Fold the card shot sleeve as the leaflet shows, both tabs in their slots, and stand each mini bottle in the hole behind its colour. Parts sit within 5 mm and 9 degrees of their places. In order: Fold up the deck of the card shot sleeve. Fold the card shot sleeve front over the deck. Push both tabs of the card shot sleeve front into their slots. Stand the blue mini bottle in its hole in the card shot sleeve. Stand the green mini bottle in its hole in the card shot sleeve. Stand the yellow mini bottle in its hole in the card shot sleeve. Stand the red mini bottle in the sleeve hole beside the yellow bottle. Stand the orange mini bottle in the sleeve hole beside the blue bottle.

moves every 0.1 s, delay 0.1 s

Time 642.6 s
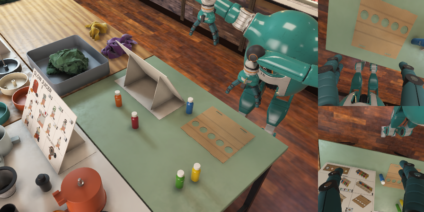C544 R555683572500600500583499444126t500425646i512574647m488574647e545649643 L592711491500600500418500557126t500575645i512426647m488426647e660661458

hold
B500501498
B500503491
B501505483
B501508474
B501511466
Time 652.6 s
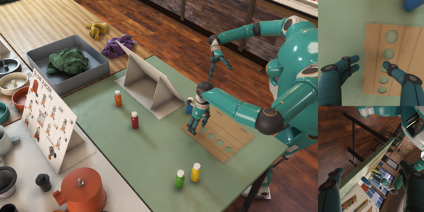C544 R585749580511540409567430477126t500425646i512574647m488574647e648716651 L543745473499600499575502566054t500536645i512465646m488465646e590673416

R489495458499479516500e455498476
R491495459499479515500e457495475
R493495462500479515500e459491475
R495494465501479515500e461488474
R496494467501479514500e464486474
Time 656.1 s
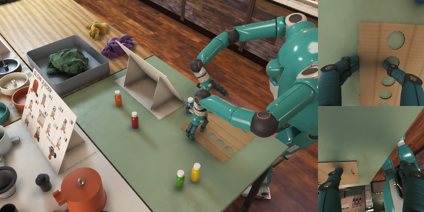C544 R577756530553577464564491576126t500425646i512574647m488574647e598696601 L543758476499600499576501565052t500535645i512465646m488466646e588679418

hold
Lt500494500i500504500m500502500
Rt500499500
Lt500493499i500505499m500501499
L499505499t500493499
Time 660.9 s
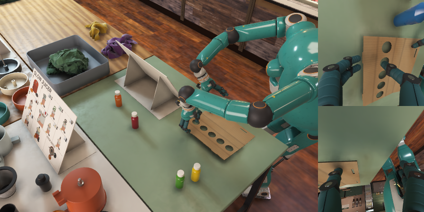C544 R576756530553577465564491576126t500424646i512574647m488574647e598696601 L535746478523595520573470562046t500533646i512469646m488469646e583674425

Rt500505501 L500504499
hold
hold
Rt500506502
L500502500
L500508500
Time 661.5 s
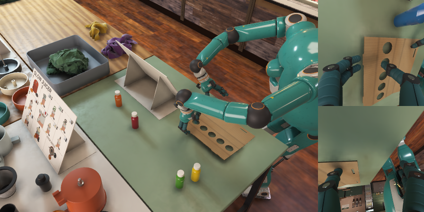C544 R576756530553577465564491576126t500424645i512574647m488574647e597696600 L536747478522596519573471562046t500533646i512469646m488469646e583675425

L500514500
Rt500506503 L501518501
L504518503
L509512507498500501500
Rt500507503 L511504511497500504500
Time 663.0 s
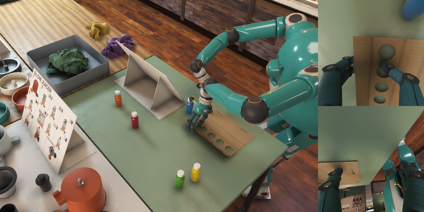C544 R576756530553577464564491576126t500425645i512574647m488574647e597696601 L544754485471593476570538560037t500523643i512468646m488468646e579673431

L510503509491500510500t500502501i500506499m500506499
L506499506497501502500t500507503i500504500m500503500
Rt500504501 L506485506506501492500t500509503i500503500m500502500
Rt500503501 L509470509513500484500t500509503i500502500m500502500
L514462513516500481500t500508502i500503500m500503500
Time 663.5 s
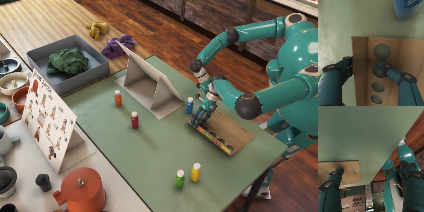C544 R576756530553577464564491576126t500427646i512574647m488574647e597696601 L547749488470592475570539560043t500526644i512466647m488466647e579670431

Rt500502501 L518460518517501480500
L523463522517501480500i500506499m500506499
Rt500502501 L528467526516500481500i500508499m500507499
Rt500501500 L531474529515500482500i500509499m500508499
L534482531515501482500i500509499m500509499
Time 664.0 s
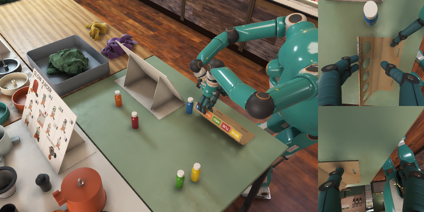C544 R576756530553577464564491576126t500427646i512574647m488574647e597696601 L562728500507600506575491565048t500532646i512466647m488466647e583663426

L536494533515501483500i500508499e498505502
Rt500501500 L536506533513500485500m500506500
L534519530509500489500
Rt500501501 L530530526m500499501
Rt500501501 L523540521499500500500i500498501m500496501
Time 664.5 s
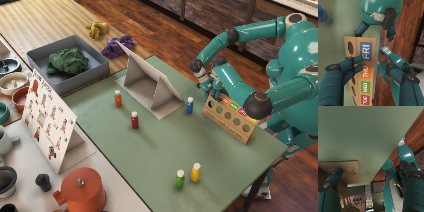C544 R576756530553577465564491576126t500426645i512574647m488574647e598696601 L580730516527593523571464561038t500532646i512476645m488477645e580669429

L515540514496500504500i500495502m500494502
L503512502500500500500i500492503m500491503
L490481490505500494500i500490503m500489503
L478467480506500492500i500489502m500488502
L473467475506500492500i500491501m500489501e514486479
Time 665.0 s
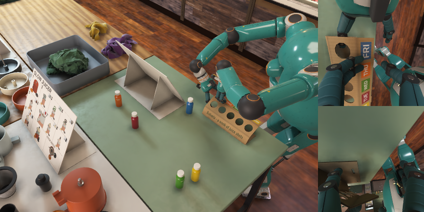C544 R576756530554576464564491576126t500425645i512574647m488574647e598697601 L582733517528593524571463560042t500532646i512473647m488473647e581669428

Rt500502501 L468474472506500493500i500493501m500492501e512490483
L465480470504501495500e510494486
L463487468502501497500i500499500m500502500e506497492
L462491468i500501499m500505499
Rt500502501 L462495467i500504499
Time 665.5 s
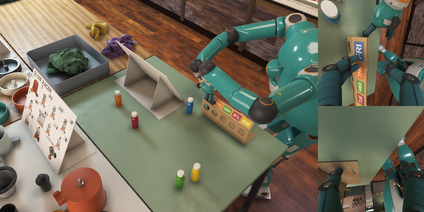C544 R576756530553577465564491576126t500425646i512574647m488574647e597696601 L563721502536588531567453557050t500532646i512465648m488465648e586666422

L465498469
L478502481i500503500
L492506494
hold
hold
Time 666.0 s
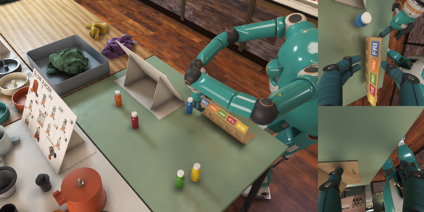C544 R576756530553577465564491576126t500425646i512574647m488574647e597696601 L551721491536588530567453557046t500532646i512469647m488469647e585667422

hold
L487501487t500504500i500496500m500497500
Rt500501500 L475503476t500512500i500488500m500488500
L477516478502499497500t500520500i500480500m500480500
L486529487504499495500t500520500i500480500m500480500
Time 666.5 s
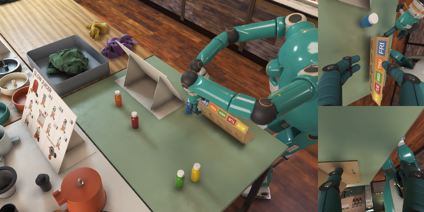C544 R576756530553577465564491576126t500425646i512574647m488574647e597696601 L545722485536588531567452557060t500539646i512462647m488462647e584669423

L497531497505499495500
L504524504504499496500
Rt500502501 L508515507
L511506511e502498497
L516501515
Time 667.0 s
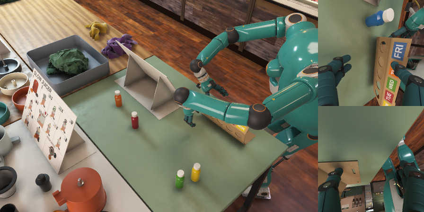C544 R576756530553577465564491576126t500425645i512574647m488574647e597696601 L546734487542583537562444555093t500556646i512445647m488446647e584675424

L520499518499500501500
Rt500503501 L522500520498500502500
L522502521498500502500
L522505520497500503500
L521509519496500505500t500500499
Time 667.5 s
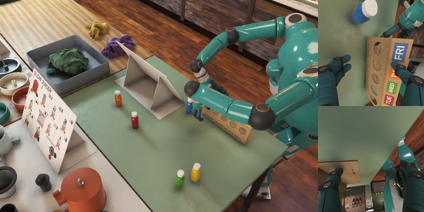C544 R576756530553577465564491576126t500425645i512574647m488574647e597696601 L559735497539586534564449557094t500557646i512445647m488446647e585673422

Rt500503502 L520512519495500506500
Rt500504502 L520514518493500507500
L518517517491500510500t500497500
L516520515490500511500
L512521511489500512500t500495501e490499515
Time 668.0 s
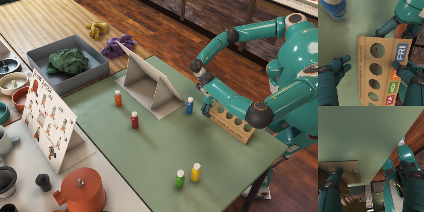C544 R576756530553577465564491576126t500426646i512574647m488574647e597696601 L569743507524595521571468562097t500559644i512445647m488446647e583673425

Rt500503501 L508521508488500513500e489499518
L507521506488500512500t500494502e488502521
L506521505489500512500
Lt500493502
L498505497498499502500
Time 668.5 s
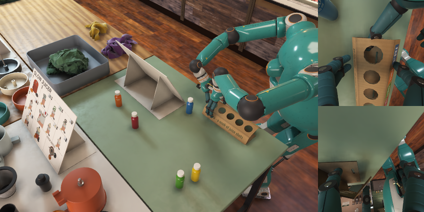C544 R577756530555575463564491576126t500424645i512574647m488574647e598697601 L573750510506600506575491565097t500559644i512445647m488446647e578674434

L497502496t500491502
hold
Lt500490502
Lt500490502
Lt500489501
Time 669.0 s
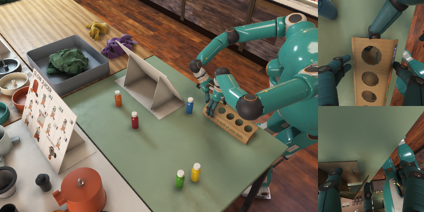C544 R576756530555575463564491576126t500425645i512574647m488574647e598697601 L573750510507600507575490566096t500558645i512445647m488446647e578673433

Lt500482501
hold
hold
L496503496t500486500
hold
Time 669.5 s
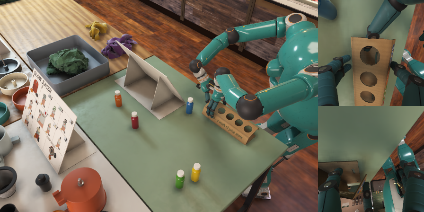C544 R576756530554576464564491576126t500424645i512574647m488574647e598697600 L573750510507600507575491566089t500552646i512445647m488446647e578673433

hold
hold
hold
hold
Rt500505502 Lt500503500i500504500m500504500
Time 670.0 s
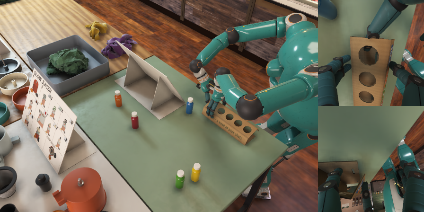C544 R576756530554576464564491576126t500424645i512574647m488574647e598696600 L573750510506600506575491566087t500550646i512445647m488446647e578673433

hold
L496503496i500504500m500504500
L497503497499500500500t500499500i500504500m500505500
Rt500506502 L497503498i500504500m500505500
Li500499500m500500499
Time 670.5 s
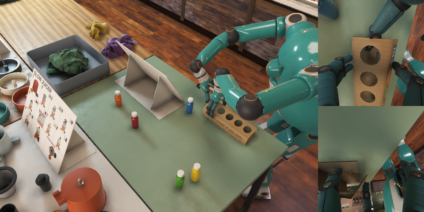C544 R576756530554576464564491576126t500424645i512574647m488574647e598697601 L573750510507600506575491565090t500558645i512451647m488451647e578673433

Lt500490501i500503500m500503500
Rt500506503
hold
Rt500507503
L497502497
hold
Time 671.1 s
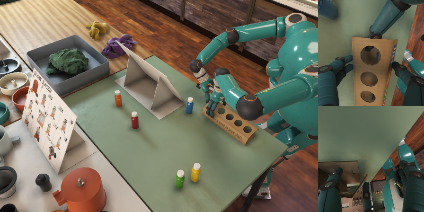C544 R576756530554576464564491576126t500425646i512574647m488574647e598697600 L573750510507600506575491565088t500557645i512451647m488451646e578673433

Rt500506502
L496503497
hold
hold
Rt500506502
L496502497
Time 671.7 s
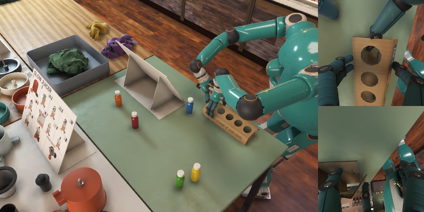C544 R576756530554576464564491576126t500424645i512574647m488574647e598697600 L572750509507600506575491565088t500557645i512452647m488452647e578673433

hold
L496503497
L496503496
Li500501500
Lt500490501
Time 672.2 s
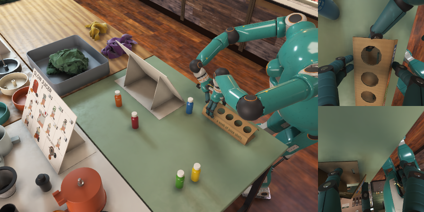C544 R576756530554576464564491576126t500424645i512574647m488574647e598697600 L572750509507600506575491565087t500557645i512452647m488453647e578673433

Li500501500
Lm500501500
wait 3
Rt500507503
hold
hold
Rt500507503
L496502497
hold
L496502496
hold
